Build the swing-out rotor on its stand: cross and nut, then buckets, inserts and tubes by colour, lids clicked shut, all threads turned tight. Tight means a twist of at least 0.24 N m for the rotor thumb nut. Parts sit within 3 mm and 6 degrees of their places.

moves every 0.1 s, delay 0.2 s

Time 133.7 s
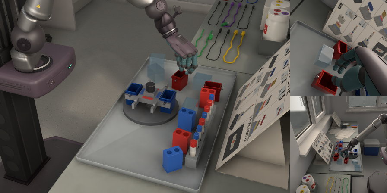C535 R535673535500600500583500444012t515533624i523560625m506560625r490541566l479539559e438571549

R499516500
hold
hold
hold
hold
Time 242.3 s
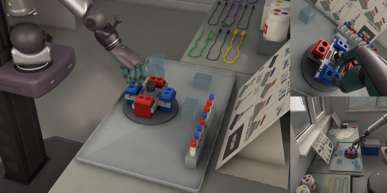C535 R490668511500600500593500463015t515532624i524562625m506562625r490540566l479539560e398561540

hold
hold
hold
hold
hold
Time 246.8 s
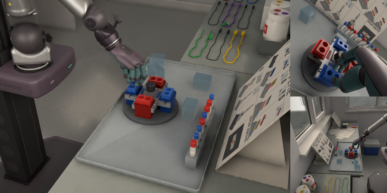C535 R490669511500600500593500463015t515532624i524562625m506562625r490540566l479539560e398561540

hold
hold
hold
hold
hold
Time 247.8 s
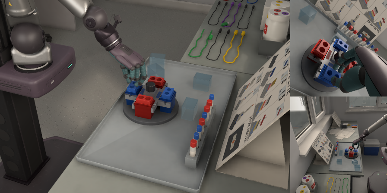C535 R490669511500600500593500463015t515532624i524562625m506562625r490540566l479539560e398561540

hold
hold
hold
hold
hold
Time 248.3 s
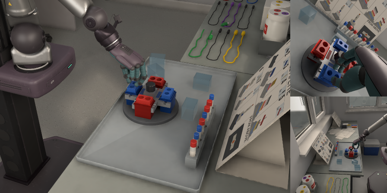C535 R490669511500600500593500463015t515532624i524562625m506562625r490540566l479539560e398561540

hold
hold
hold
hold
hold
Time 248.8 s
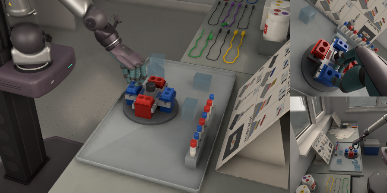C535 R490669511500600500593500463015t515532624i524562625m506562625r490540566l479539560e398561540

hold
hold
hold
hold
hold
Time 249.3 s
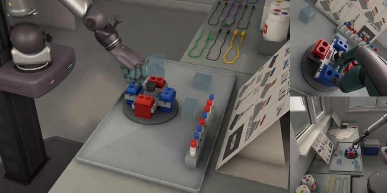C535 R490669511500600500593500463015t515532624i524562625m506562625r490540566l479539560e398561540

hold
hold
hold
hold
hold
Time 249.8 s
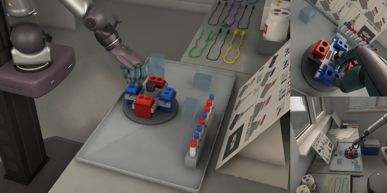C535 R490669511500600500593500463015t515532624i524562625m506562625r490540566l479539560e398561540

hold
hold
R500491499t500492500i500507500m500507500
R502484498t500486500i500513500m500513500
R509478493t500488500m500512500e495500499
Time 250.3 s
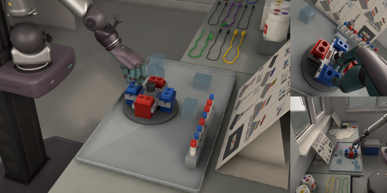C535 R490668511500600500593500463017t515531624i524563625m506563625r490540566l479539560e398561540

R519479486
R532486476500499500500
R544495468
R552503462
R556506460e542523442
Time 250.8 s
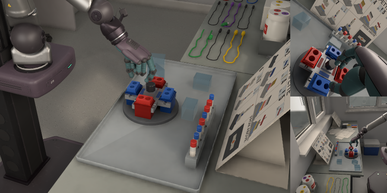C535 R499661504500600500593500464041t515519624i524575625m506575625r490540566l479539560e400563532

R556507459
R556506459
R556506459
R556506459500499500500
R554505460
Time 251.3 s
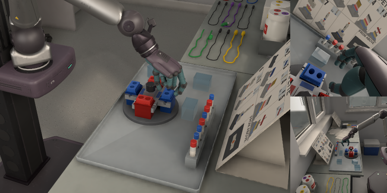C535 R522664487500600500593500464041t515519624i524575625m506575625r490540566l479539560e417574510

R551505462
R541504470499500499500
R531503478
R518501487
R508499494
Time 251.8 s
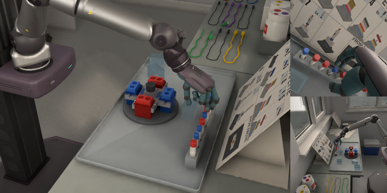C535 R542666473499600500594501465041t515519624i524575625m506575625r490540566l479539560e433588498

hold
hold
hold
hold
hold
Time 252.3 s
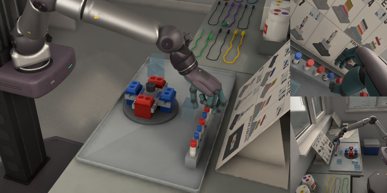C535 R544666471500600500594500465041t515519624i524575625m506575625r490540566l479539560e434589498

hold
R499499501
hold
hold
hold
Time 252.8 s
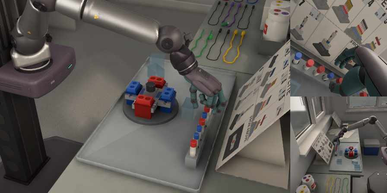C535 R544666471500600500594500465041t515519624i524575625m506575625r490540566l479539560e434589498

hold
hold
Rt500502500i500499500m500499500
R499504501t500506500i500496500m500495500
R499510501
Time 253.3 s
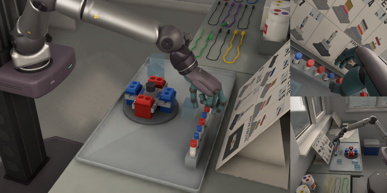C535 R544666471500600500594500465041t515519624i524575625m506575625r490540566l479539560e434589498

R499517501t500505500i500496500m500495500e503508494
R499520500t500504500i500496500m500495500e504509493
R499514500t500504500i500496500m500495500e503507495
Rt500504500i500496500m500495500e502503498
Rt500504500i500496500m500495500
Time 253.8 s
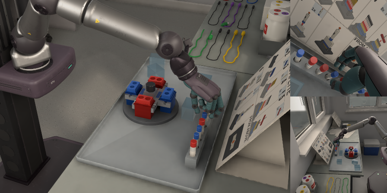C535 R544672471500600500594500465026t515526624i524568625m506567625r490540566l479539560e435591496

Rt500504500i500496500m500495500
Rt500504500i500496500m500495500
Rt500504500i500496500m500495500
Rt500504500i500495500m500495500
Rt500504500i500495500
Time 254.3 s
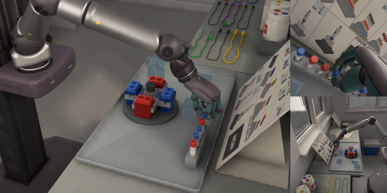C535 R544672471500600500594500465014t515532624i524562625m506559625r490540566l479539560e435591496

Rt499502500i500495500
R499497500t500503499i499500500m500498499
R499490500t500507498i499499499m500496498r500500498l500500498
R499481500t501508497i499499499r500500497
R499465501t500508498i500496499m499494498l501500497
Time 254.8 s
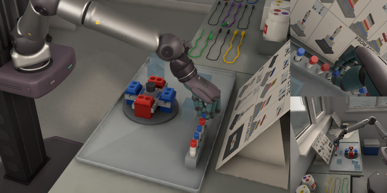C535 R544672471500600500594500465009t515534624i523559625m507557626r490540566l479539559e435591496

R496454503r500500497
R488451511500500499500r500500497l501501498
R479456521l500500498
R467467532500500499500m500496498r500500497l500500498
R459477540499500498500
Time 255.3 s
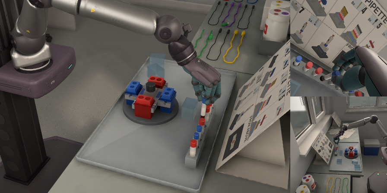C535 R541656474501600500594499465007t516535624i524558625m506556626r490540561l479540555e430584501

R453485545r500501497l500501498
R452489546e457467537
R456491542500500499500t500509497m500495498l500501498
R463495536t500510497r499501498l500501498
R474501525t500511496i499496498m500494497
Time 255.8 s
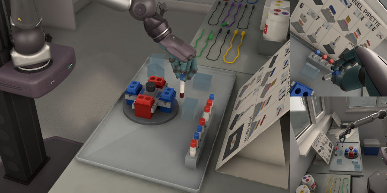C535 R524648491503600499593496465007t516535624i524558625m506556626r490541558l479541553e413570515

R484507515t499509497
R492507507t499507498i499497499m500495498r500502499
hold
Rr500501500
hold
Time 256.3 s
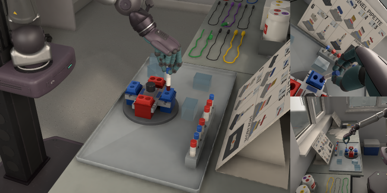C535 R517650498503600499593496465007t516535624i524558625m506556626r490543556l478542551e408566522

hold
hold
hold
hold
hold
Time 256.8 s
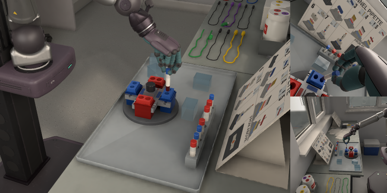C535 R517650498503600499593497465007t516535624i524558625m506556626r490543556l478542551e408566522

R499500500500500499500
hold
hold
hold
R498500501499500501500
